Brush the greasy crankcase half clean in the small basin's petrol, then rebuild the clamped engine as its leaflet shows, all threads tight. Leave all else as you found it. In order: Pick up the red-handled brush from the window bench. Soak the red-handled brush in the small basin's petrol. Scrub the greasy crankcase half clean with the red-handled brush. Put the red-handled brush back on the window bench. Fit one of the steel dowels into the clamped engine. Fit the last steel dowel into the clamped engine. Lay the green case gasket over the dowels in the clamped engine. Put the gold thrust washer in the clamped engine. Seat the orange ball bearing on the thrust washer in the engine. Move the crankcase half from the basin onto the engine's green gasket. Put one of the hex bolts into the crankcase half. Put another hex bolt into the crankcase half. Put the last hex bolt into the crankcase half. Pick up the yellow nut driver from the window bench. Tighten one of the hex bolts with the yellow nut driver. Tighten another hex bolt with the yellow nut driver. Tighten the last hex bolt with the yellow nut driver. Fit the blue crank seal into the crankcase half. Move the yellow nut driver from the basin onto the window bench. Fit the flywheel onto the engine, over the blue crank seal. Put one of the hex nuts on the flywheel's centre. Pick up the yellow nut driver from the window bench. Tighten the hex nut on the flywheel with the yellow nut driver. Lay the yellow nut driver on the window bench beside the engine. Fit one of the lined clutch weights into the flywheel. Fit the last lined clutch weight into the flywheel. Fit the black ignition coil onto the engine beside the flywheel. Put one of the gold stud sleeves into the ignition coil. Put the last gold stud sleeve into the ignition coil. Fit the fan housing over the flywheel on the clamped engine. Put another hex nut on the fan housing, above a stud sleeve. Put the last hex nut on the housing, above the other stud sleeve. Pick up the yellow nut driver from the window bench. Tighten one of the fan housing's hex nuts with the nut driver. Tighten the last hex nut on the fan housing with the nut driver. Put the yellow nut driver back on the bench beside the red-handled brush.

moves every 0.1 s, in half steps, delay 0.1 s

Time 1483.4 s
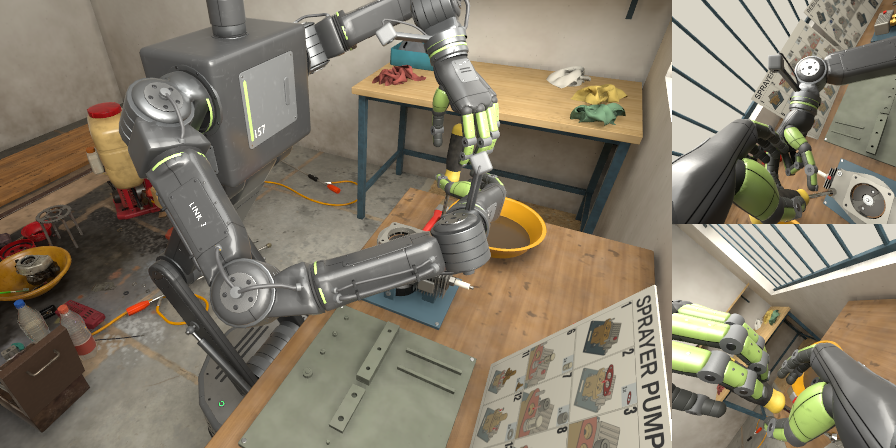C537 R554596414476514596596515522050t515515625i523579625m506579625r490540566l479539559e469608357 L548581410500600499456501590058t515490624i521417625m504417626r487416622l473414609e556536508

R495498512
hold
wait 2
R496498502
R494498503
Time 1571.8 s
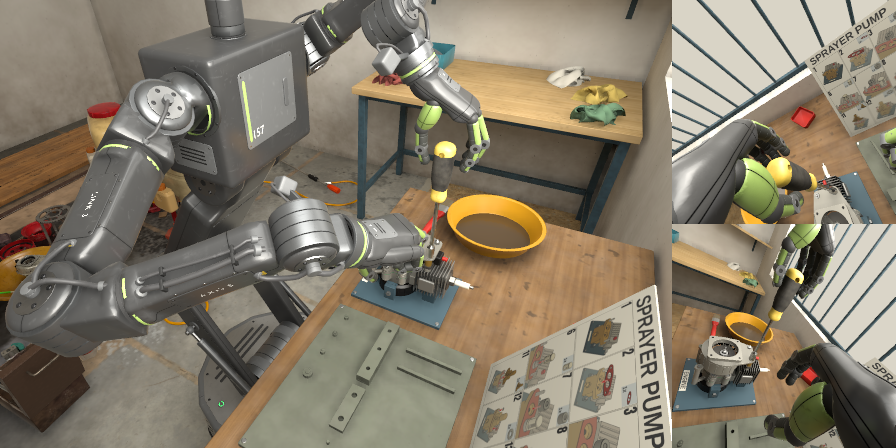C537 R520606371519593531584469544046t515516624i524578625m507577625r490541566l479539560e421592337 L543581401500600500403500522047t515484624i521422625m504423625r487422622l472421609e540518481

L498498502502400500500e489556414
L498500504502402500500e500576422
L500502504502414500500e482546438
L497502506502432500500e463506454
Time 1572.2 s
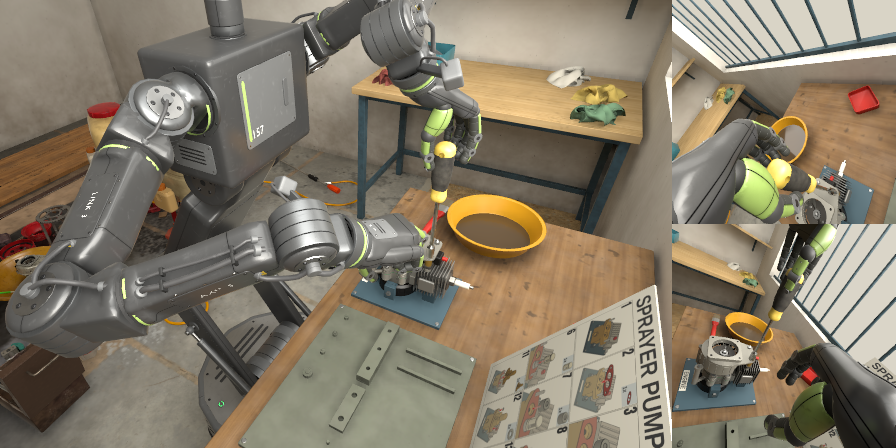C537 R520606371519593531584469544046t515516624i524578625m507577625r490541566l479539560e421592337 L543580401501600500414500449047t515484624i521422625m504423625r487422622l472421609e535527463

L495496506500458500500
hold
hold
hold
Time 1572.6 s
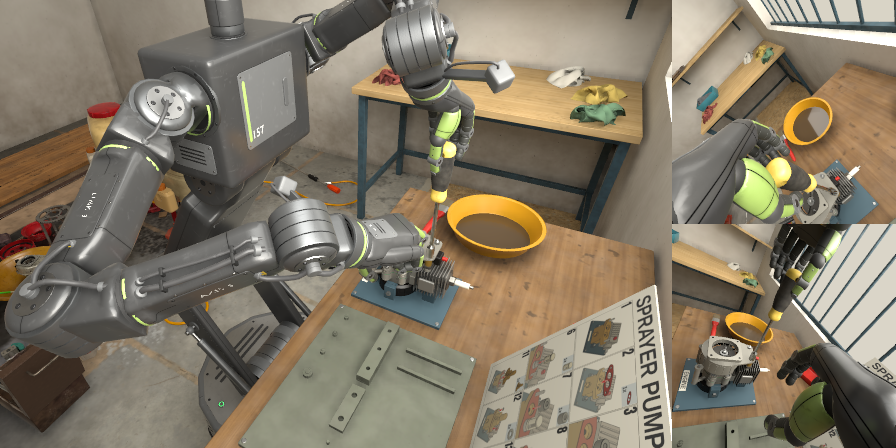C537 R520606371519593531584468544046t515516624i524578625m507577625r490541566l479539560e421592337 L543581401501600500436501423047t515484624i521422625m504423625r487422622l472421609e531527458

hold
hold
hold
L496500504
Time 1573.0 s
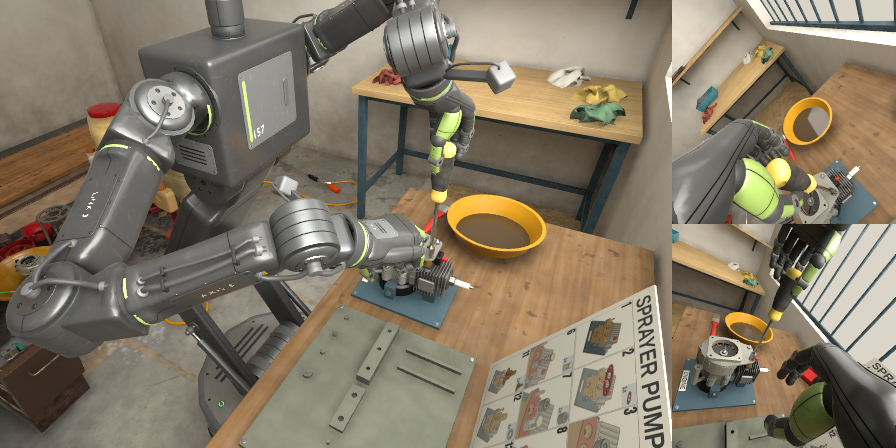C537 R520606371518593531584469544046t515516624i524578625m507577625r490541566l479539560e421592337 L543581401500600501436501423047t515484624i521422625m504423625r487422622l472421609e531528458

L498500504
hold
hold
hold
L498498502
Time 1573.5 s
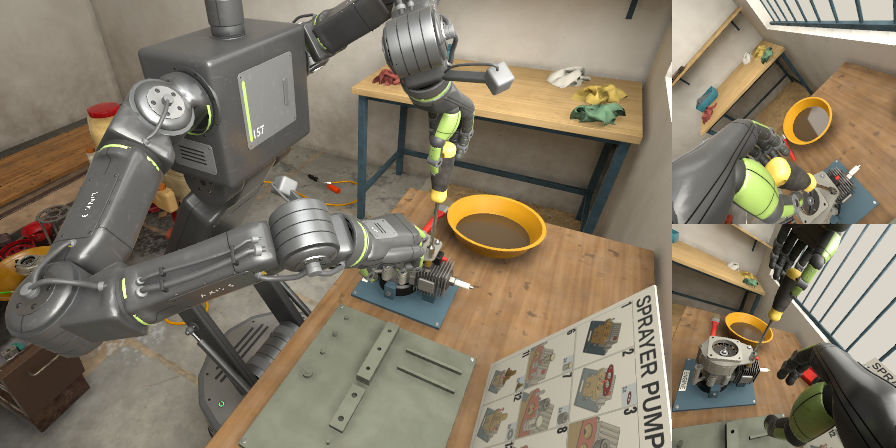C537 R520606371518593531584469544046t515516624i524578625m507577625r490541566l479539560e421592337 L543581401500600501436501423047t515484624i521422625m504423625r487422622l472421609e531528458

L496498500e491498493
hold
hold
hold
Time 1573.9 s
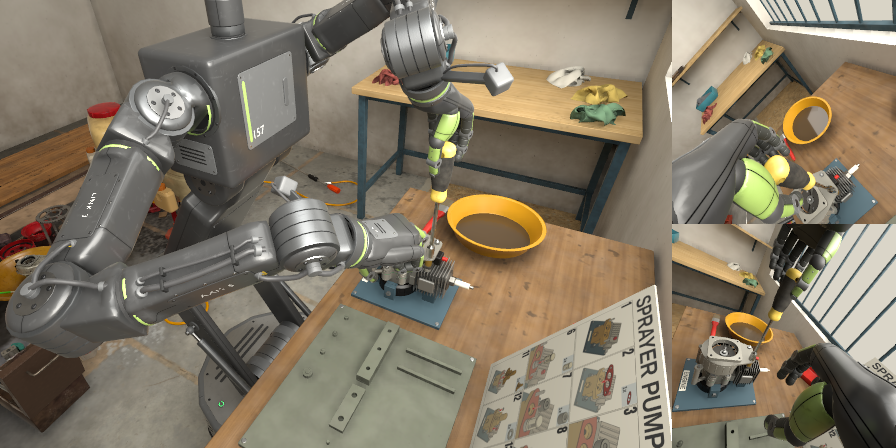C537 R520606371519593531584469544046t515516624i524578625m507577625r490541566l479539560e421592337 L543581401500600501436501423047t515484624i521422625m504423625r487422622l472421609e530527457

hold
hold
hold
L500496504
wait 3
Lt500495500i500505500m500505500r500505500l500506500
hold
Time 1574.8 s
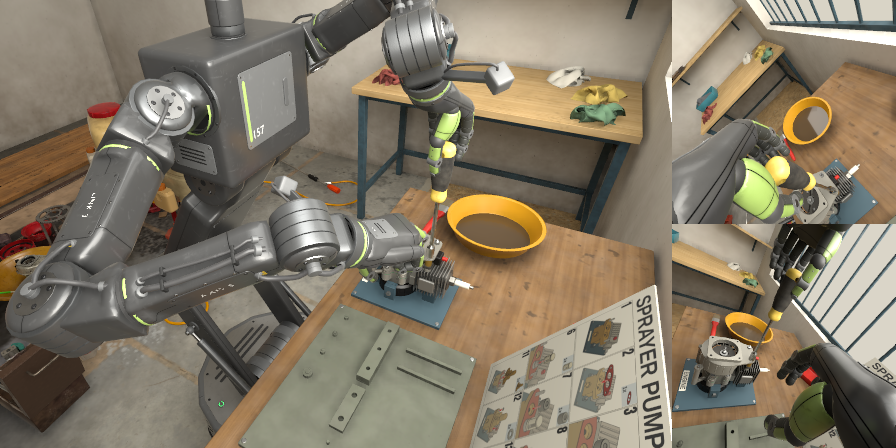C537 R520606371519593531584469544046t515516624i524578625m507577625r490541566l479539560e421592337 L543581401500600501436501423047t515484624i521422625m504423625r487422622l472421609e530527457

Li500505500m500505500r500505500l500506500
Lt500496500i500505500m500505500r500505500l500505500
Li500505500m500505500r500505500l500506500
Lt500497500i500505500m500505500r500506500l500505500
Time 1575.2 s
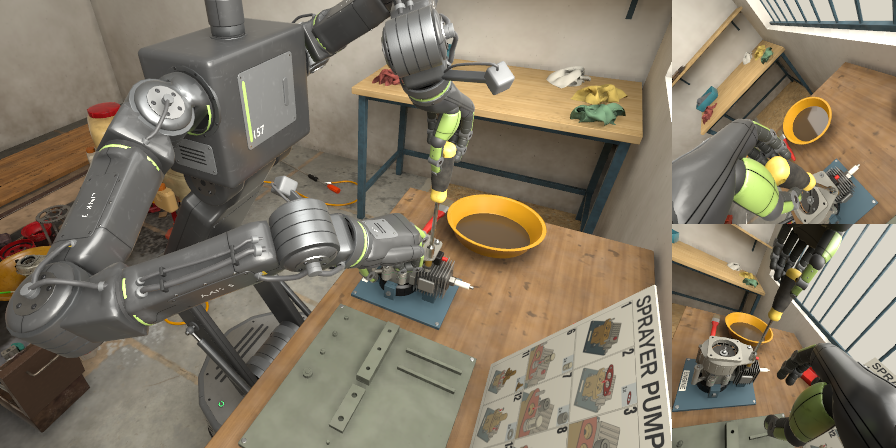C537 R520606371519593531584469544046t515516624i524578625m507577625r490541566l479539560e421592337 L543581401500600501436501423035t515479624i521429625m504429625r487429622l472428609e530527457

Lt500496500i500505500m500505500r500506500l501505500
Li500506500m500505500r500506500l501505500
Lt500501500i500503500m500506500r500506500l500505500
Lt501492499i500504499m500502499
